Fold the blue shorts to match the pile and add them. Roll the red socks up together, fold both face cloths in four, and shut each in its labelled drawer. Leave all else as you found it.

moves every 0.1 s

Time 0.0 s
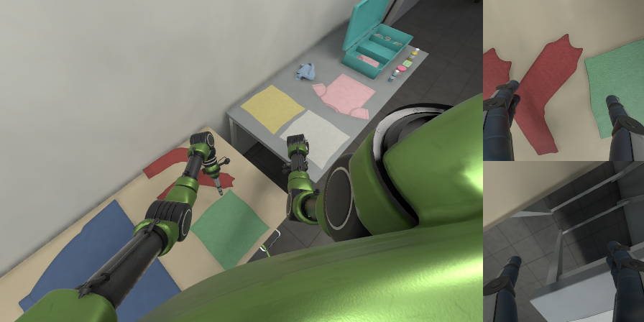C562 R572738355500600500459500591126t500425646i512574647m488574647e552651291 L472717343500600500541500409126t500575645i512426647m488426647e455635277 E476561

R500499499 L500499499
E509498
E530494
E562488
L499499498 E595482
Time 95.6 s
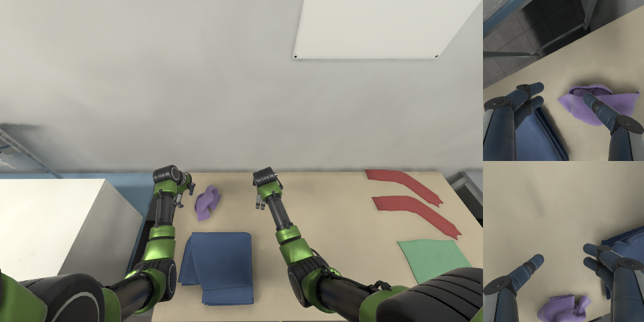C552 R527711359497599483483483403059t500461646i512538646m488538647e551652268 L436711361491598485549517585059t500539646i512462647m488462647e445653268 E500552

R501498499e500518502 Le500518502
Re500521502 Le500521503
Re499524503 Le500524503
Re499525504 Le500525504
Re499526505 L501499499e500526505
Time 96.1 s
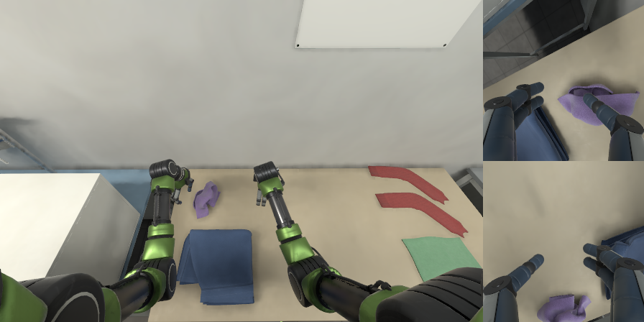C552 R527703359497599483483483403059t500461646i512538646m488538647e551653269 L436703361491599486549517585059t500539646i512462647m488462647e445653269 E500552

Re498526505 Le499526506
Re498525506 Le499526506
R500499499e498524506 Le499524506
Re498521506 L500500499e499521506
R500500499e498518506 Le499518506
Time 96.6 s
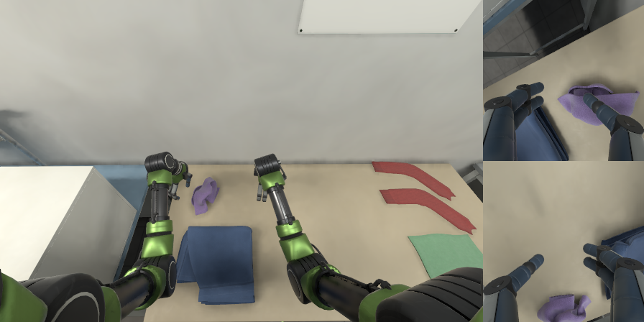C552 R527693359497599483483483403059t500461646i512538646m488538647e550652270 L436693361491599486549517585059t500539646i512462647m488462647e444653270 E500552

Re499514505 Le499514505
hold
hold
hold
hold
L506501507502506499500
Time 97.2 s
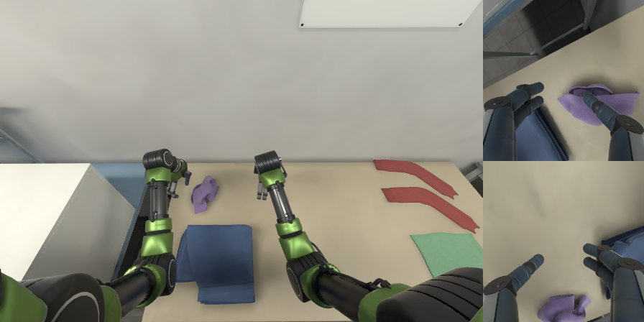C552 R527689359497599483483483403059t500461646i512538646m488538647e550652271 L436689361491598485549517585059t500539646i512462647m488462647e444653271 E500552

L510501516505512497500
L514502523507517496500
L515502526508519495500
L516502527508519495500
L516501527508519495500
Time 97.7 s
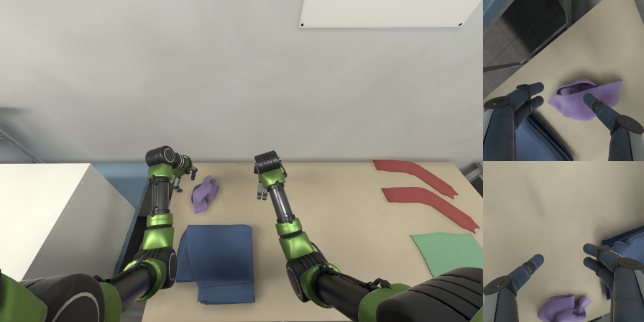C552 R527689359497598483483483403059t500461646i512538646m488538647e550652271 L441689368493600494565509576060t500539646i512462647m488462647e444651275 E500552

L516501526508519494500
L516501526508519495500
L517505525505519496500
L519508524502520498500
L521510523500520499500
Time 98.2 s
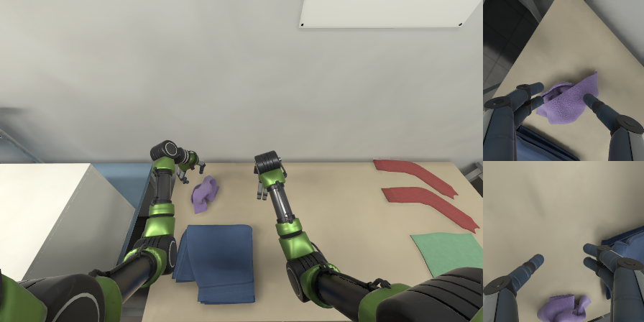C552 R527689359497599483483483403059t500461646i512538646m488538647e550652271 L448691381499600504584499554060t500539646i512462647m488462647e443647284 E500552

L522511522499520500500
L523512522498519500500
L523512522498519500500
L522512522498519500500
L522511520498519500500
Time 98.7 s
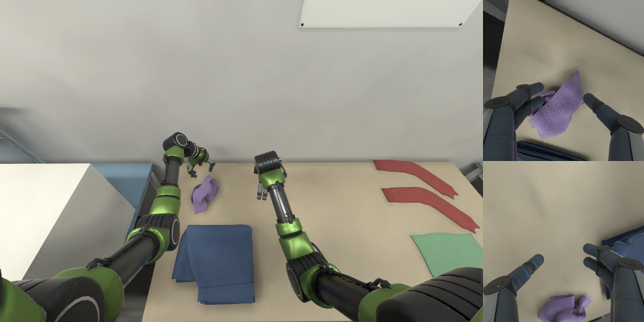C552 R527689359497599483483483403059t500461646i512538646m488538647e550652271 L457697390500600501596500530060t500539646i512462647m488462647e445639297 E500552

L516507514499514500500
hold
L504500502500503500500
hold
hold
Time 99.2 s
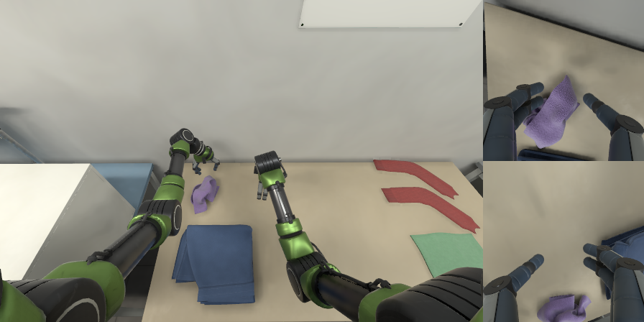C552 R527689359497599483483483403059t500461646i512538646m488538647e550652271 L461699394500600500598500518060t500539646i512462647m488462647e446634304 E500552

hold
L501506499
L502512498
L502516498500501500500
L503518498
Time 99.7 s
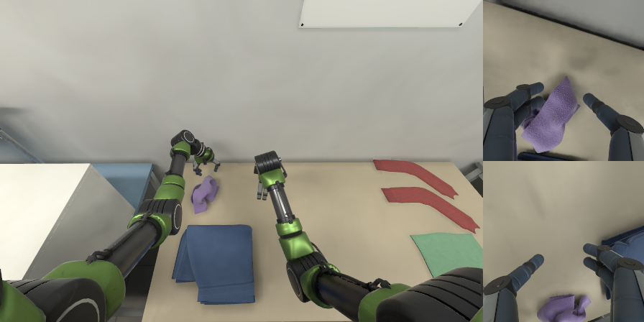C552 R527689359497598483483483403059t500461646i512538646m488538647e550652271 L461702393500600500598500518060t500539646i512462647m488462647e446633305 E500552

L503518498
L503519498501501500500
L503519498
L503519498500502500500
L503519498
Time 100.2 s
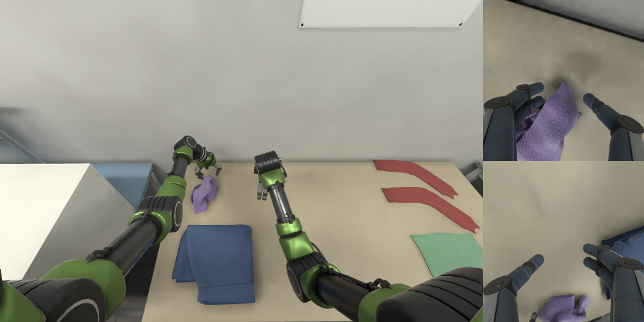C552 R527689359497599483483483403059t500461646i512538646m488538647e550652271 L462709393500600500599500516060t500539646i512462647m488462647e447632306 E500552

L502517498e500493509
L501513497e500497506
L501506498e500499503
L501501498501500500500e500498502
Le500498502
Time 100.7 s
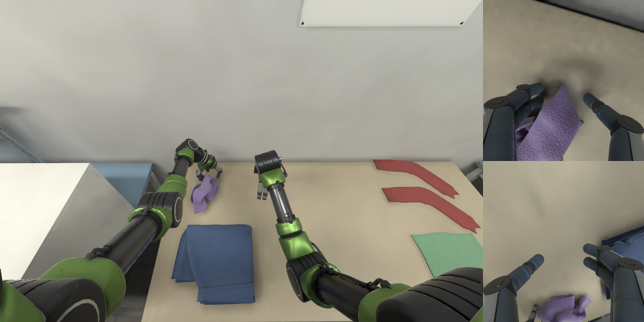C552 R527688359497598483483483403059t500461646i512538646m488538647e550652271 L463714393500600500599500515060t500539646i512462647m488462647e447630308 E500552

hold
L500499499
hold
hold
L500500499
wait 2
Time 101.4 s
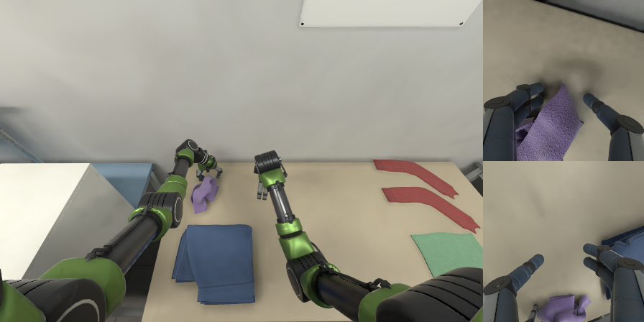C552 R527688359497598483483483403059t500461646i512538646m488538647e550652271 L463714393500600500599500515060t500539646i512462647m488462647e447630308 E500552

hold
L500500498
hold
Lt500496500i500504500m500504500
L500500498t500495500i500505500m500505500
Lt500495500i500505500m500505500
Lt500499500i500501500m500501500
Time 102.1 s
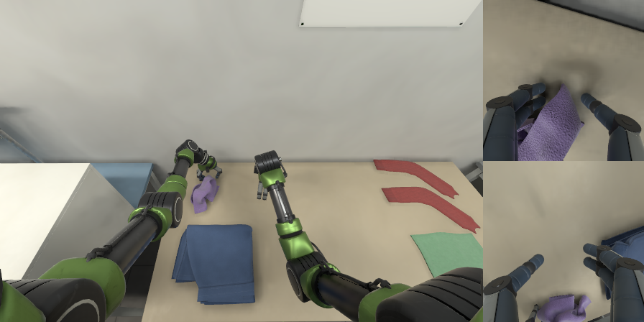C552 R527688359497599483483483403059t500461646i512538646m488538647e550652271 L463715393500600500599500515052t500535646i512465647m488466647e447630308 E500552

Lt500492498i500507499m500506499
Lt500483495i500514497m500513497
L501499499t500475492i500521495m500520495
Lt500473490i500523494m500523494
L500499498t500479492i500519495m500519495
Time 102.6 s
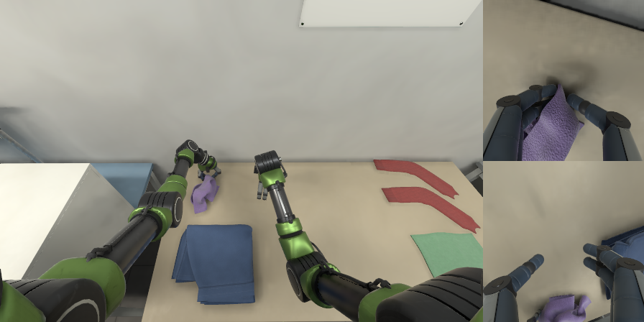C552 R527688359497598483483483403059t500461646i512538646m488538647e550652271 L463715393500600500599500515015t500514640i512482643m488482643e447630308 E500552

L500499498t500486495i500515496m500515496
Lt500490497i500512497m500512497
Lt500489496i500513496m500513496
Lt500487495i500514495m500514495
Li500514494m500514494
Lt500491497i500511496m500511496
Rt500501500i500499500m500499500 Lt500496500i500507498m500507498
R494499499500504503500t500503500i500498500m500498500 Lt500494499i500509497m500509497
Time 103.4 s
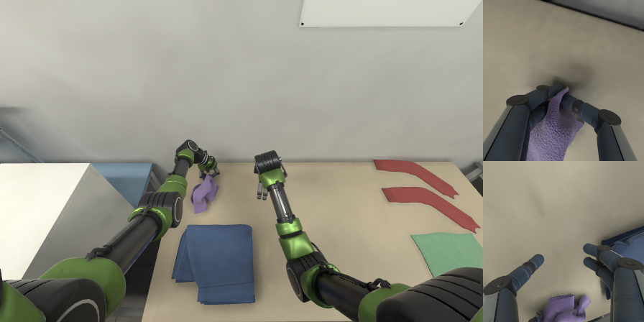C552 R527688359497598483483483403059t500461646i512538646m488538647e550652271 L463715393500600500599500515000t500504640i512490645m488490645e447630308 E500552

R485499499501510508500t500508499i500495500m500494500 L500497498t500485492i500517492m500517492
R476499499502515512500t500504499i500497500m500497500 Lt500484491i500519491m500519491
R471498500502518515500t500498500i500500501m500501500 L501496498t500483491
R470497500501519516500i500502500m500502500 L498494498502500497500
R470496501501520517500 L495492496505499492500i500519491m500519491
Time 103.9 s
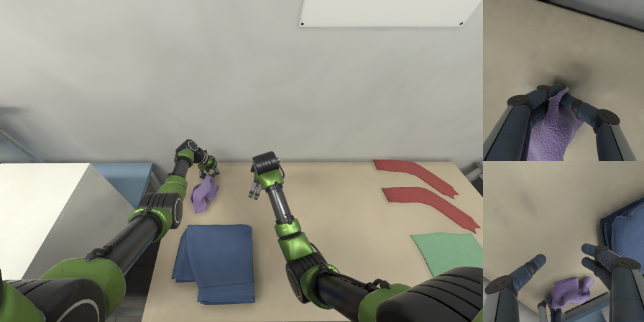C552 R518688359480597487468481407054t500464645i512535647m488535647e549652270 L463714393501600501599499515000t500503640i512490645m488490645e447631307 E500552

R471496502501520517500t500499500 L491490495507499487500
R471495502501520517500 L489489493509499484500t500483490
R471493503500520516500 L488488494509498483500
R472492504500520516500 L488489494509498483500
R474491505499520516500 L488489494509498483500
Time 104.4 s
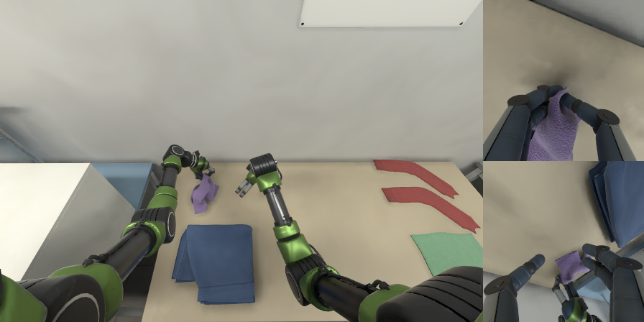C552 R507686360458591495450473418056t500463645i512536646m488536647e549653269 L459711392518598510597480516000t500504640i512490645m488491645e441638299 E500552

R475491505499520517500 L489489494510498483500
R476490505499520517500 L491491495508499486500
R477490505499520517500
R479489506498520516500 L498496498i500519491
R480489506498520516500
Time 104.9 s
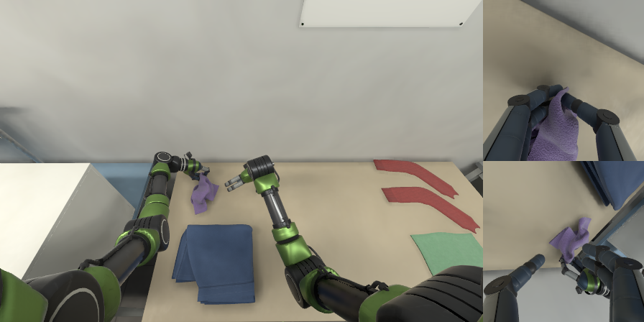C552 R495682363438577510436457436056t500463645i512536646m488536647e549653268 L456707390536591521591461514000t500504640i512491645m488491645e437641294 E500552

R482488507497520516500
R482488507497520516500
R484488507497520516500
R485488507497520516500
R487488507496520516500
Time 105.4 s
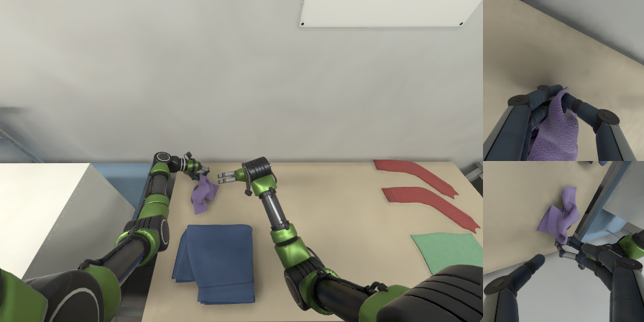C552 R488678367428565525432442454056t500463645i512536646m488536647e548653267 L456707390536591521591461514000t500504640i512491645m488491645e437641294 E500552

R488488507496520516500
R489488507495520516500
R490489507495520516500
R492489507495519516500
R493489507495519516500
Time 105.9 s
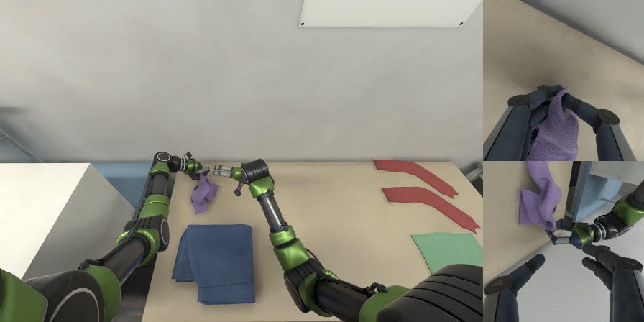C552 R483673371425549544438424479056t500463645i512536646m488536647e548653266 L456707390536591521591461514000t500504640i512491645m488491645e437641294 E500552

R495489507495519516500
R496490507494520516500
R497491506494520515500
R498492506493520515500
R499493505493519515500
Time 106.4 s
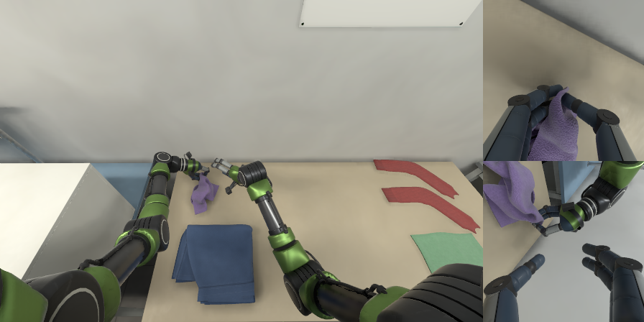C552 R481669374429538559452412499056t500463645i512536646m488536647e548654265 L456707390536591521591461514000t500504640i512491645m488491645e437641294 E500552

R500493505493519515500
R501494504492519515500
R502495504492520515500
R503496503492520515500
R503497502492519515500
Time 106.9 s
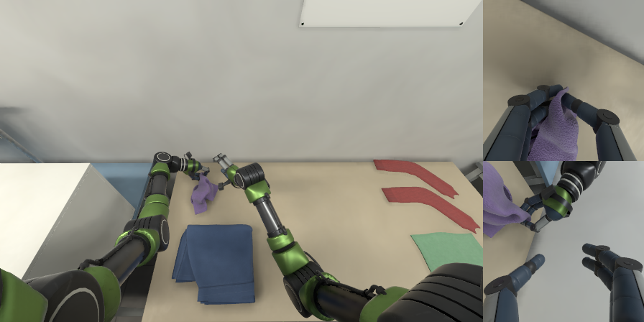C552 R481667377440532573473406519056t500463645i512536646m488536647e548654264 L456707390536591521591461514000t500504640i512491645m488491645e437641294 E500552

R504498501491519515500
R505499500491519514500
R504500500492516511500
R503500499495510507500
hold
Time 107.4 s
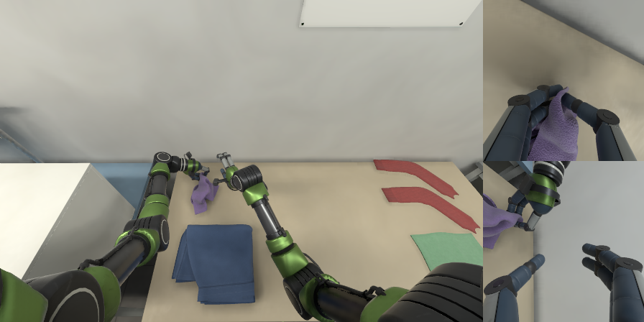C552 R483666378454531583499406534056t500463645i512536646m488536647e548654263 L456707390536591521591461514000t500504640i512491645m488491645e437641294 E500552

hold
hold
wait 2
R502500499497506504500
R504501499494512509500
R505502497491516512500
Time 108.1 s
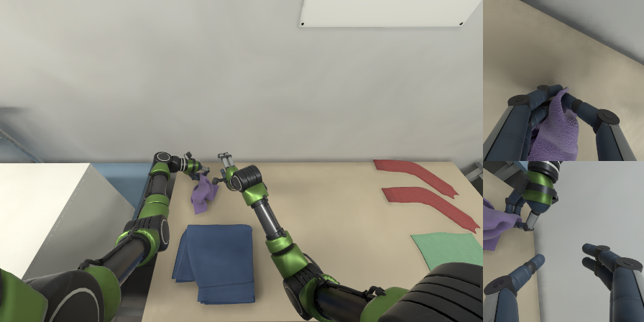C552 R483666378457532585503407536056t500463645i512536646m488536647e548654263 L456707390536591521591461514000t500504640i512491645m488491645e437641294 E500552

R505504496490518513500
R505505495490518514500
R506505494489519514500
R506506493489519514500
R506506493489519513500
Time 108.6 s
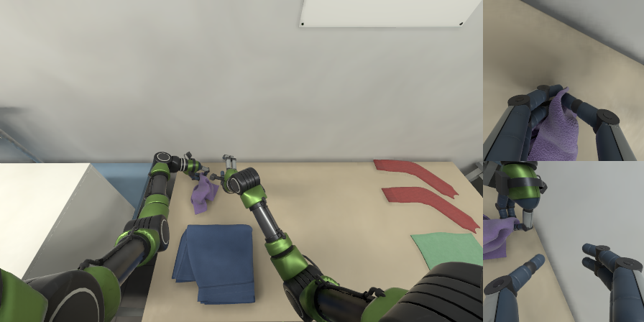C552 R486669376474538589533417545056t500463645i512536646m488536647e548654262 L456707390536591521591461514000t500504640i512491645m488491645e437641294 E500552

R505507491488519513500
R505508490488518513500
R504509489488518513500
R504510488488518513500
R503510487487518513500
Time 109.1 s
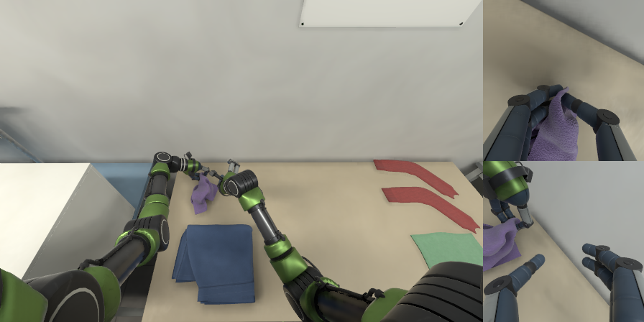C552 R488672373488548587556431546056t500463645i512536646m488536647e548655261 L456707390536591521591461514000t500504640i512491645m488491645e437641294 E500552

R503510485487518512500
R502511484486518512500
R501511483486518512500
R500511482486518512500
R500511481486518512500
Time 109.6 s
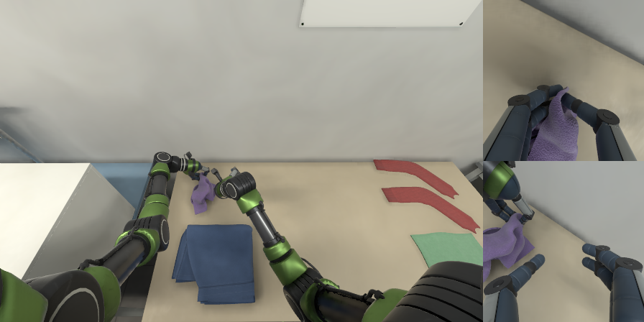C552 R489677367500564577579453539056t500463645i512536646m488536647e548655260 L456707390536591521591461514000t500504640i512491645m488491645e437641294 E500552

R499511480485518512500
R498511479485518511500
R497510478485518511500
R496510477485517511500
R495509476485517511500
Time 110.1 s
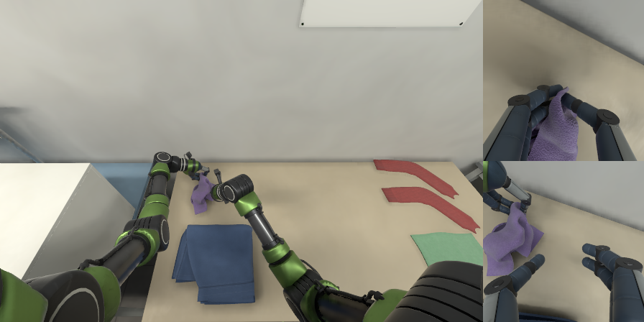C552 R488682358506579561593473525056t500463645i512536646m488536647e548655259 L456707390536591521591461514000t500504640i512491645m488491645e437641294 E500552

R494509476484517511500
R493508475484517511500
R493508474484517511500
R492507474484517510500
R491506473483517510500
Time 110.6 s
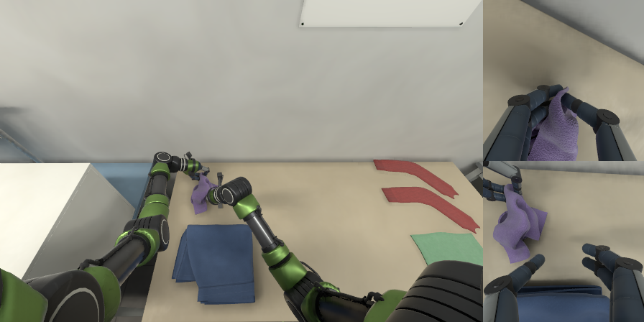C552 R485686348506591541599491506056t500463645i512536646m488536647e548655258 L456707390536591521591461514000t500504640i512491645m488491645e437641294 E500552

R490505473483517510500
R488505474483517509500
R481508482485518508500
R473513491486520506500
R461517503489522505500
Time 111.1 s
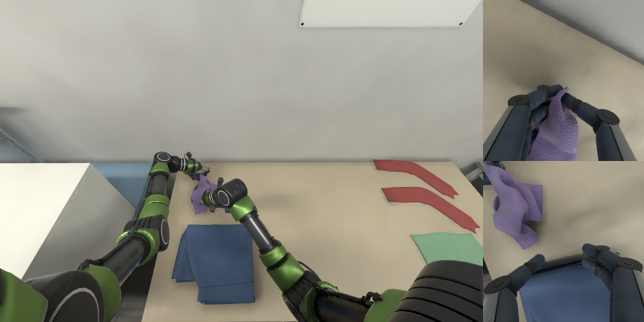C552 R478690339502598519598502482056t500463645i512536646m488536647e546655259 L456707390536591521591461514000t500504640i512491645m488491645e437641294 E500552

R451521510491523504500
R443521513493523504500
R441519512494521504500
R456512508497515503500
R475506504
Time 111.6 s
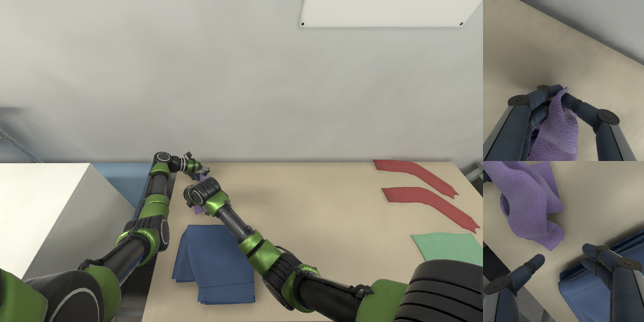C552 R460697343501600507589502455056t500463645i512536646m488536647e533649269 L456707390536591521591461514000t500504640i512491645m488491645e438641294 E500552

hold
R499500499500501501500
hold
hold
hold
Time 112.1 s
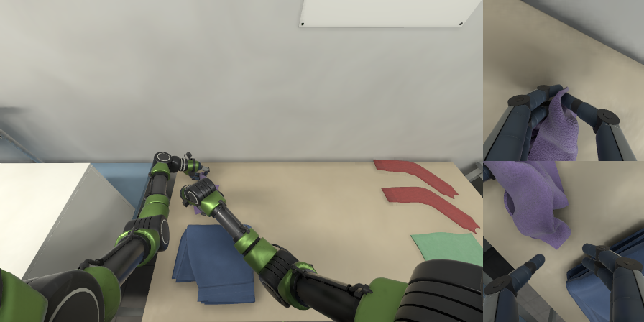C552 R455698344500600507587503451056t500463645i512536646m488536647e531649270 L456707390536591521591461514000t500504640i512491645m488491645e437641294 E500552

L500499499
hold
hold
hold
hold
hold
hold
hold
hold
hold
hold
Lm500519491
hold
hold
Lm500519490
Li500520491
hold
hold
Lt500482490
hold
hold
Li500520490
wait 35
R499505501t500505500i500495500m500495500
R497511502499500500500
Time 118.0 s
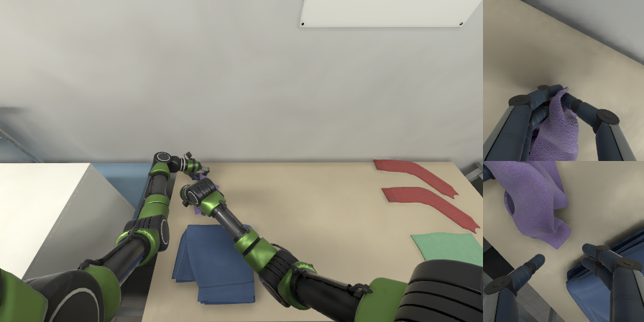C552 R455699344500600507587503451054t500464645i512536646m488535647e531649270 L456707390536591521591461514000t500504640i512491645m488492645e438641294 E500552

R496516503498499500500t500505500i500495500m500495500
R496518504t500501500i500499500m500499500
R496519504498499501500t500508499i500494499m500494499
R496519504498499501500t500502500i500497500m500498500
R496518504497499501500t500507499i500495499m500495499
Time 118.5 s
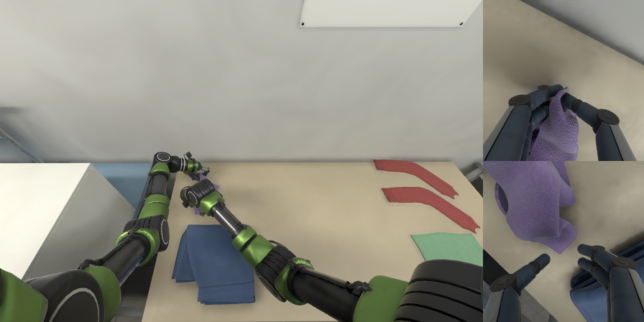C552 R454705345500600504587502452041t500471645i512529646m488529646e529647272 L456707390536591521591461514000t500504640i512491645m488492645e438641294 E500552

R496518504t500498500i500500501m500501500
R496518504498498500500
R496517504498498500500t500497501
R498512503
hold
